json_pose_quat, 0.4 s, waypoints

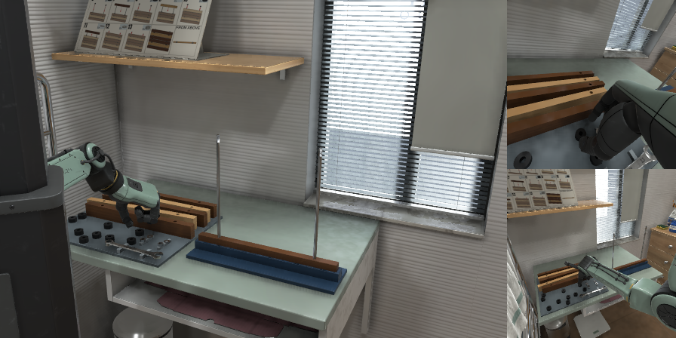R 488 -289 796, 36 0 -93, 0 -100 0, 19, tips 19 30 149, 20 83 150, 8 53 90, -14 48 80. Base. Camera -745 -152 1342, 89 -33 -31, -34 -94 1
{"arm": {"position": [0.488, -0.289, 0.796], "rotation": [0.001, 0.983, 0.002, 0.184], "gripper": 0.019, "thumb": [0.019, 0.030, 0.149], "index": [0.020, 0.083, 0.150], "middle": [0.008, 0.053, 0.090], "ring": [-0.014, 0.048, 0.080]}, "base": [0.000, 0.000, 0.000]}

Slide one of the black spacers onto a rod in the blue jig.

{"arm": {"position": [0.498, -0.288, 0.778], "ring": [-0.014, 0.049, 0.080]}, "base": [0.000, 0.000, -0.001]}
